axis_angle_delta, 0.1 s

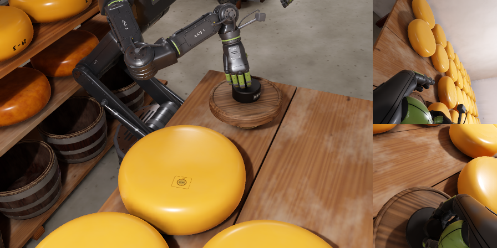R 512 -214 172, 6 34 -94, 47 -84 -27, 24, tips 17 25 124, 22 68 126, 3 62 125, -13 58 121, -27 60 109. L 521 53 379, -9 -99 9, -90 12 41, 96, tips 15 12 123, 21 -106 124, 4 -106 125, -13 -107 122, -28 -104 102. Camera 856 -1217 883, -39 66 -64, 89 44 -8

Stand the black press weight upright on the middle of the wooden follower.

right position: -0.1 0.0 -0.1; rotation: 0.69 0.70 0.16 0.1; gripper: 5.6; thumb: -0.1 -1.8 0.0; index: -0.1 1.8 -0.1; middle: 0.0 1.7 0.1; ring: 0.0 2.5 0.0; little: -0.1 2.2 0.1
left position: 0.0 0.0 0.0; rotation: -0.14 -0.97 0.19 0.1
